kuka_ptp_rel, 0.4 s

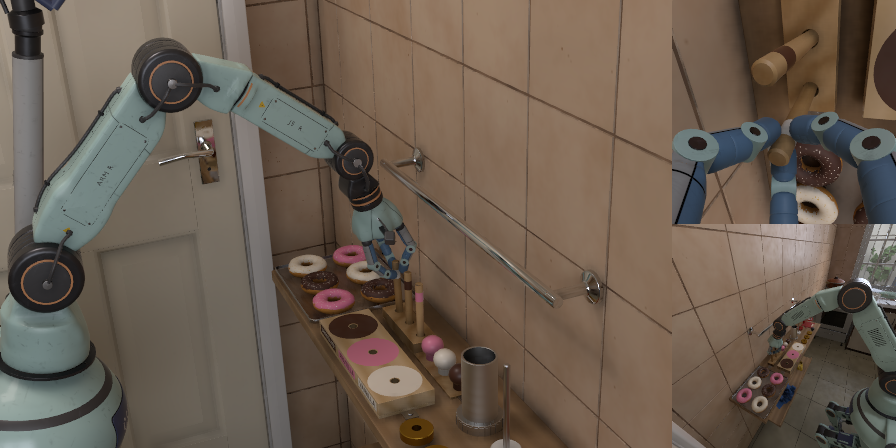R joints -8 23 95 -2 32 -145, 569 84 117, 32 5 -95, -86 44 -27, 9, tips 0 -11 146, 12 6 146, -12 6 146. Torso joints 189. Base. Camera 233 -1442 903, 14 90 -40, 98 -18 -7

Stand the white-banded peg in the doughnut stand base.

PTP_REL {A1 0.37, A2 -2.23, A3 -0.50, A4 0.35, A5 2.77, A6 -0.43}
GRIP(0.0)
